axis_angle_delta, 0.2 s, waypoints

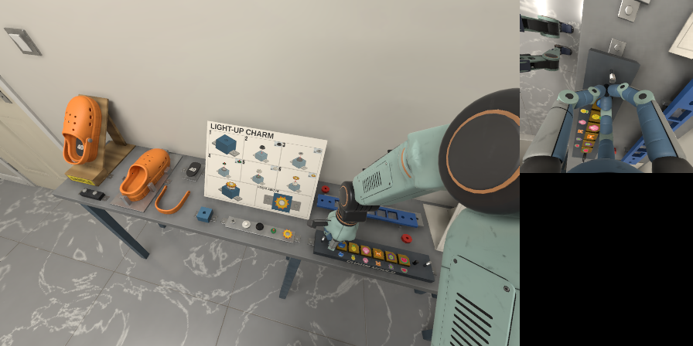R 397 78 50, 0 0 -100, 97 -25 0, 5, tips 0 -10 146, 10 6 146, -9 5 146. Base. Camera 47 230 730, 63 17 -76, 26 -97 0

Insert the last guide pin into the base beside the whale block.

position: 0.0 0.0 -0.4; gripper: 0.0; thumb: 0.0 1.0 -0.5; index: -1.3 -0.8 -0.8; middle: 1.3 -0.7 -0.8
base: 0.0 0.0 0.0
